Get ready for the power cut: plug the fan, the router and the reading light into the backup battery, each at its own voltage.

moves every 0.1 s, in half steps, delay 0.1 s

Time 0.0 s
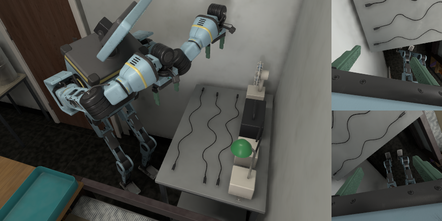C543 R487673455500600500431501428110e426638412 L551670536500600501430500428110e501650488

hold
R500492500 L500492500
R498476501499500498500e502494503 L498476501499500498500e499482506
R497458502e500480507 L497458502e494462509
R498444504499500498500e499466513 L498446504499500498500e492450513
R498450501e497466514 L498450501e490452514
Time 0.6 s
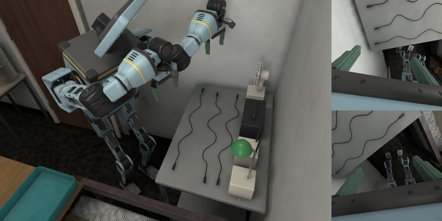C543 R486664456501600500431501428110e426634414 L551662536501600500430500428110e500642490

R500452500499500498500e492460517 L498450501499500498500e486450515
R500458500e488458518 L500458500e484454516
R500462500e488458521 L500462500e485458517
R502472499501500502500e489466522 L502472499501500502500e485468517
R502492496502500503500e489482520 L505490497502500503500e484480516
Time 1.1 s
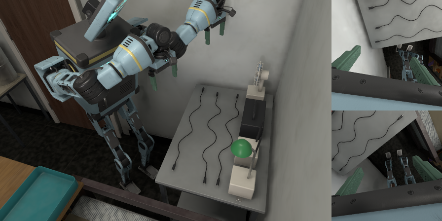C543 R486652456502600499431501428110e423622419 L550650537501600500430500428110e496630494

R504508495502500503500e495500511 L505506494502500503500
L502508496
hold
hold
hold
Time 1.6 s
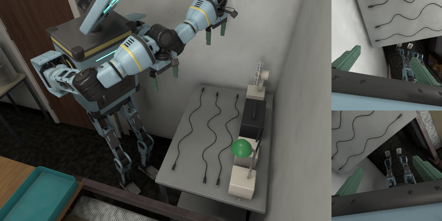C543 R487653455500600500431500428110e422623420 L551651536500600501430500428110e495629495

R499500498499502498460 L513488513509500496460e501490502
R498502494499504498460e494490495 L531476525523500491460e502484503
R496506491497504499460e488484494 L549458536540502487460e511492509
R492506488497506499460e487484492 L565440548552504484460
R491510487497508499460e486488490 L577424552563506479460
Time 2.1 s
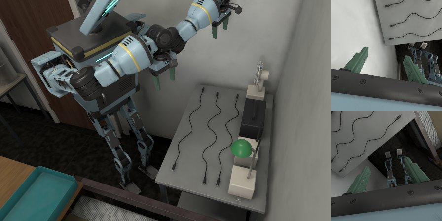C543 R486655453501600499428500430062e420620419 L561642544509596528430526433064e498628498

R491514484496510498471e485490489 L583412550571506476468
R493512483496510498500e485488489 L583398540575508478500
R490514482494510499500e486492490 L584394527579510477500
R489516481494510499500e487498487 L587392510582514478500e539534529
R491514480494512499500 L588388493586518480500
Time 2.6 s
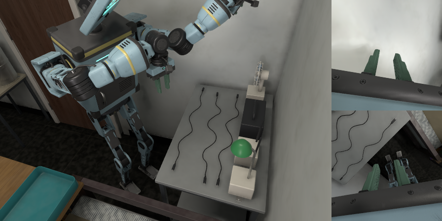C543 R484658449502600494422498438033e416618416 L585614553530550581437574477032e507634505

R489522476494514499500 L589406468591520484500
R489516476493514497500 L592418447593524487500
R486520476493514497500 L594448428593526494500
R485524471493516497500 L595478415591528498500
R484524470493516497500 L590514412587530503500
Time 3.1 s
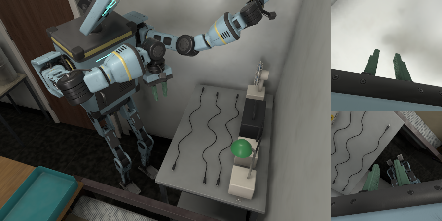C543 R480665441503599488414496449033e411620411 L610596537552472581447564556032e517646514

R484524470492518498500 L581544413583530508500
R482528466492520498500 L565572421580530510500
R481530462491522497500 L544588431576528511500
R477534460489522498500 L508582441572524509500
R477534460489524498500 L474566452567522505500
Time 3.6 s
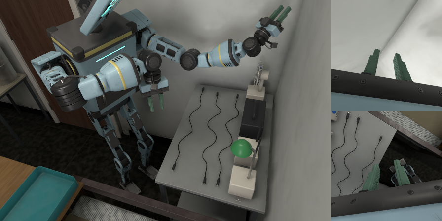C543 R476672433502598480406495465033e407622407 L625613518570438534463508592032e518669523

R477534460488524496500 L451554454566520503500
R479532459488522496500 L427540446569516501500
R480532460491522497500 L404528435572514499500
R481530465492520498500 L399528424575512499500
R482526466492518498500 L404536418578506500500
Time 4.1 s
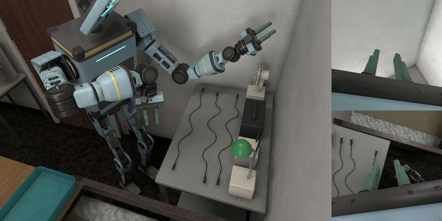C543 R469682421499595469401495489033e401626402 L603626500574438473478441577032e502703537

R484524470493518497500 L415552415578502500500e454540510
R486524473493516497500 L425568416580500503500e462532512
R487522475492514498500 L438586421582498507500e470524509
R487520475493514497500 L448602429585494507500
R487518475493514497500 L457614445587492510500
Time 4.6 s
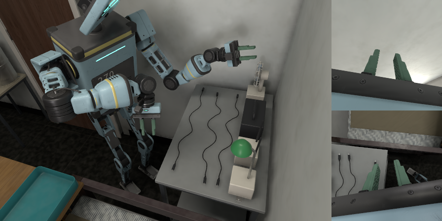C543 R465688413496593463400497505033e398629400 L583648479577478440482402512032e491712538

R487520477494514499500 L462622463588488512500
R487520477494514499500 L468628485591484513500
R489518476493512497500 L470628506592480514500e497504507
R490518478494510499500 L472618529592474514500e502502506
R488518479496508498500 L470606552591468515500e503500501
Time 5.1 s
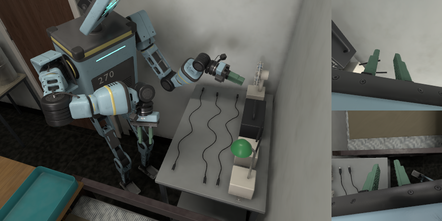C543 R462694406492591459401499517033e396631399 L574682477585536461499427431032e488714540

R488518479497504499500 L465590573588464515500
R488518479e488502494 L457568583584462513500
R490516482500500500500e489500495 L455544579570462510500
R493512486 L458524570553464507500e489500488
R495506489 L468510549537474504500e476502480
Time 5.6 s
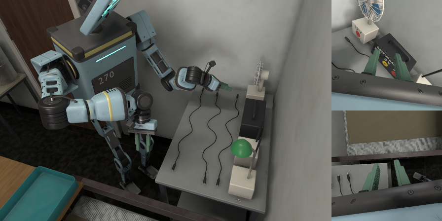C543 R459698401492590458402500519033e393632397 L563698498582551524534490407032e488714539

R495506493 L478506528522484504500e474504479
L492502513e485502486
L499502503503498501500
hold
hold
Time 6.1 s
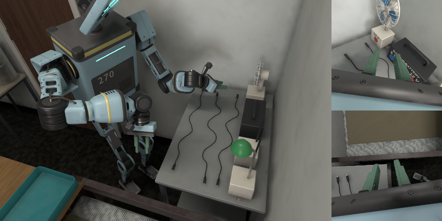C543 R459699400492590458402500519033e392633397 L560699501579550535541500409032e484715537

L500498500 B501500501
B504498508
B509494521
B516490536
B523487548
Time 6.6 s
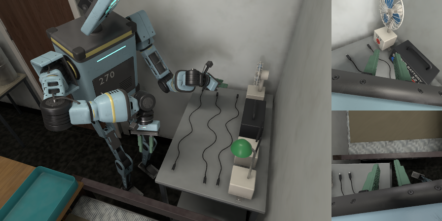C543 R467699400495590457401500513033e401633392 L561698507577550540546500411032e484715537

B528485558
B531484565
B533483570
B533483571
B533483570
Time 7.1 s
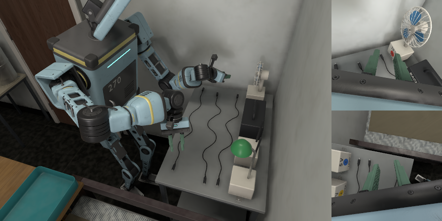C543 R503699402505590457401500488033e441633378 L568698529565550558567500425032e485715539

B531484566
B528485560
B523487550
B517490538
B511494525
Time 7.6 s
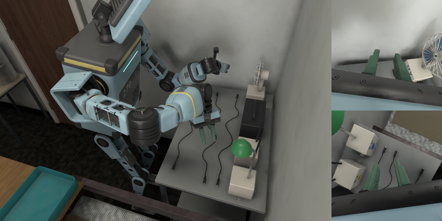C543 R532699410514590460406500467033e476633374 L568698548551550570581500441032e485715541

B505497512
hold
hold
hold
hold
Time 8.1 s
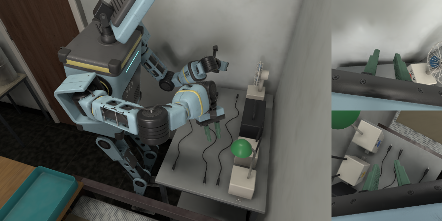C543 R534699412515590460406500465033e479633374 L567698551550550571582500443032e485715542

hold
R498516494502504499500 L508516497493500505500e496500481
R497534485503510498500 L515534494486500507500e494500463
R496558473503516498500 L526558489476502511500e499496464
R496576466505522497500 L536580485470504516500
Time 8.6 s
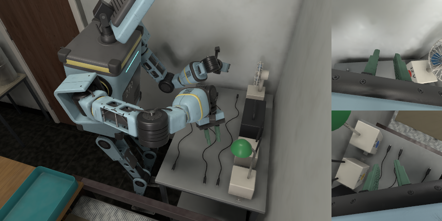C543 R533706409513591460404502472033e479637373 L571706549547559565582498443032e484715536

R496592462505526494500 L544596482462502519500
R496600459507528493500 L546602483459502521500
R502604460507528493500 L547604480457504522500
R504602463507528493500 L545602481456504521500
R508588473505524494500 L537590484462502519500
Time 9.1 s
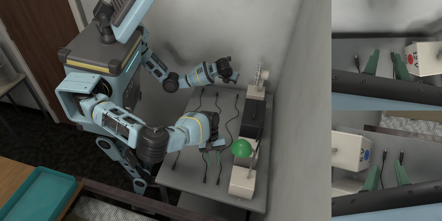C543 R533734398508593464400508499033e476652370 L583734544533587536581492443032e492709531

R511570480504518495500 L529572490471502515500
R509548489503510498500 L520548494483502507500
R507528493 L512528496
R503512498 L506512498
hold
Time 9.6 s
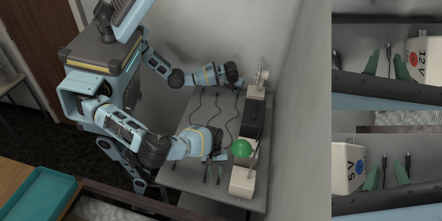C543 R536746395507593465401510508033e477659372 L588746542527594522582490443032e497704532

R501500502 L500500500
hold
L500502500
R504504499 L504506499501500502500
R509510496 L506512498502500503500
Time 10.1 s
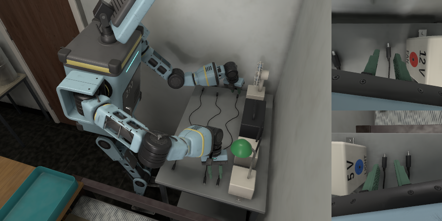C543 R536746395507593465401510508033e477660372 L589747542527594523581490443032e497704532

R511522495 L511522498503500505500
R513528494501502497500 L511532498505500507500
R509528496 L508530497
R504524499500500500500 L503524498
R501516502 L502516499
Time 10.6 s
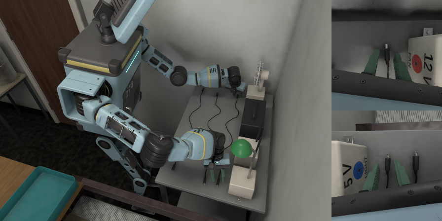C543 R539753394507593465401511508033e478664376 L591754542524594525582495443032e501700533

R500510500 L500508500
L500506500
hold
hold
R500502500500500500468 L500506500500500500468
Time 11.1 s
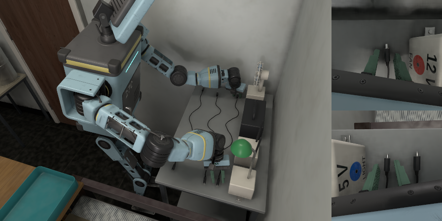C543 R539754394507593465401511508033e478665376 L591755542524594525582495443032e501700533

hold
hold
hold
hold
hold
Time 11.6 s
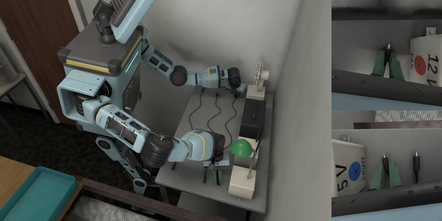C543 R539754394507593465401511508012e478665376 L591755542523594526582495443011e501700533

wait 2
R497490502 L496490501
R492478506500496500500 L490472500498506501500
R488468511500480500500 L481456496500520500500
R485464517500464500500 L472450490502534499500
R488464528502456499500e490464478 L464450476503544501500
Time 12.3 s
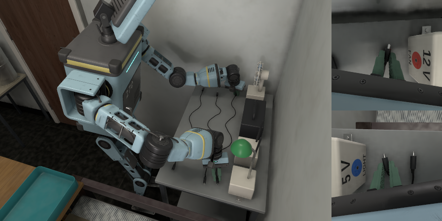C543 R537749395511593466401511498012e476660371 L588748541526594523575495434011e496706533

R493466539502452499500e494466485 L460452462504550502500
R500472546500448500500 L459468448504552502500
R506484551501448502500 L458484439501552502500
R515490553500450500500 L462492434501550502500
R519498555502450499500 L467500431501550502500e475518503
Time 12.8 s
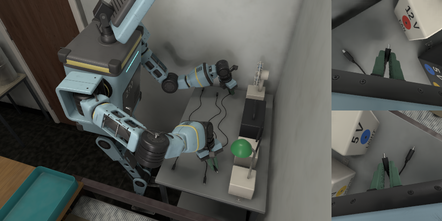C543 R536741407526593476413512452012e476654370 L577738528534594510536497407011e485713532

R522502553502448499500 L470506428501552502500
R525502551502448499500 L475510428503552501500
R528502548502450499500 L484510424503552501500
R531504544500450500500 L495514426501550502500
R531502534500456500500 L510514440500542500500
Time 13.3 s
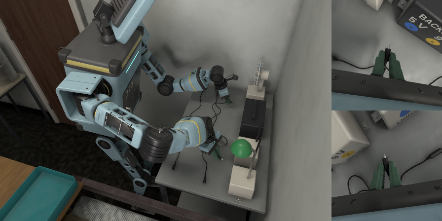C543 R543742422535593492446513417012e480654375 L570740508534594495487499401011e483715531

R532500522502466499500 L521514456500534500500
R526500509502480499500 L523510474500520500500
R518500502500490500500 L520506486500508500500
L511502495
R502500499
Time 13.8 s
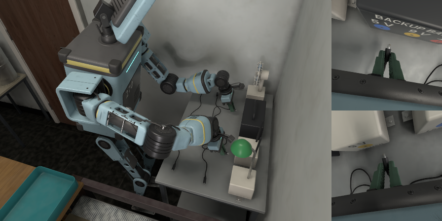C543 R550742426536593500467513407012e482654377 L575743499532594488466500406011e488711530

L500500500500500500500
hold
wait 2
R507504510 L499502488
R514508520 L500506476
R519512531 L497512461
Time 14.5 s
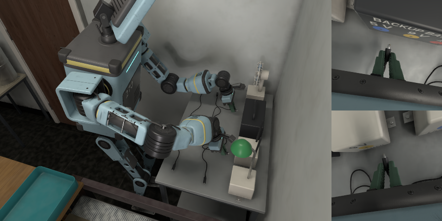C543 R551742427536593500466513407012e483655379 L575743497532594488466500406011e488711529

R521514537 L496514452499500498500
R518514534 L497512456
R516508523 L500508468
R514504510 L505504482
R513502498 L510502490
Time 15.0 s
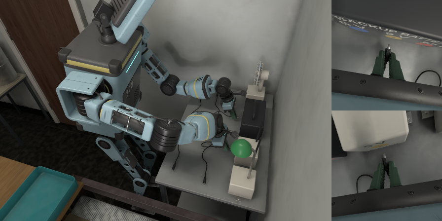C543 R556745435536593500466513407012e487658387 L575746487532594488466500406011e488709524

R514500495 L513500494
R514500495 L513500494
R511500495 L512500496
R509500496 L512500496
R509500496 L511500498
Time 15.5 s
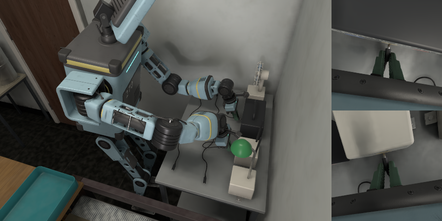C543 R559745433536593500466513407012e487659389 L578746485532594488466499406011e491706523

R509500496 L511500498
R508500497
hold
hold
R514500495 L512500496
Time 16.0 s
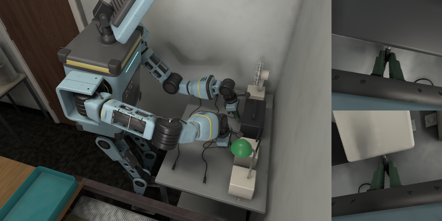C543 R560745433536593500466513407012e487659389 L579746485532594488466499406011e492706522

R522498492 L517500496
R525498490 L520500494
R529498490 L524498493
R528498491 L520498494
R529496490 L523498494
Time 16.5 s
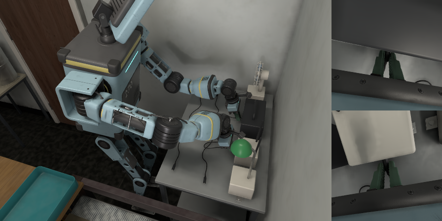C543 R562745433534594500466513407012e488660391 L580746484531594488466499406011e494703522

hold
hold
R519498492 L515500497
R509498496e498488494 L506500498
R502498499 L501500502
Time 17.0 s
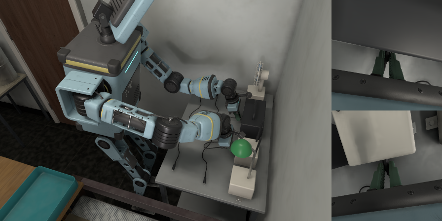C543 R562745433534594501466513407012e488659390 L580746484531594488466499406011e494704522

R496500501 L497500502
R496500501 L497500502
L497500502
R496498501
hold
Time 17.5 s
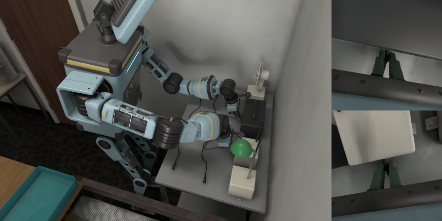C543 R562745433537593500466513407012e488659390 L580746484533594487466499406011e492705522

hold
R497498499500502500520 L498500501500498500520
R500498500 L501500502
L501500502501500502500
hold
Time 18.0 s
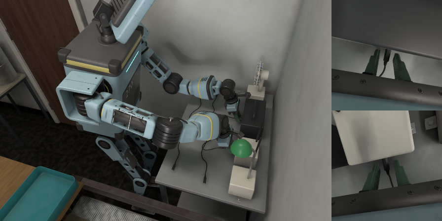C543 R561745433537593500466513407032e488659390 L580747485533594488466499406031e493705522

hold
R500500500
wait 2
R493488500 L492484506
R483474497500502500500 L483468514500498500500
R473464489498514501500 L477462530500482500500
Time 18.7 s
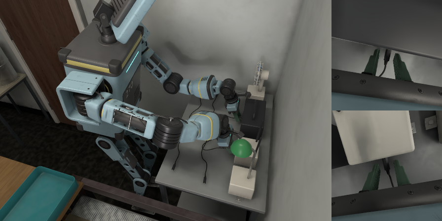C543 R560744433537593500465513407032e487656388 L579744486532594488466500406031e491706523

R466466482498530504500 L474466547500464500500
R460470474498542504500 L474472561500452500500
R455476463498548504500 L476478570500446500500
R452484458498550504500 L477486576500442500500
R454490454498552504500 L480494580501442502500
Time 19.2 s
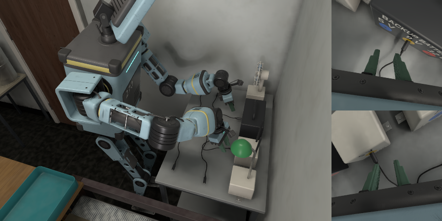C543 R550736425531594487436511424032e484651381 L572736501535594501506499400031e484712525

R455496453496552505500 L481498578501442502500
R455502453497550507500 L484500579500442500500
R456506450499550506500e488496482 L485504581500442500500
R458508449498550504500 L485506581501442502500
R457508452496550505500 L482510580501442502500
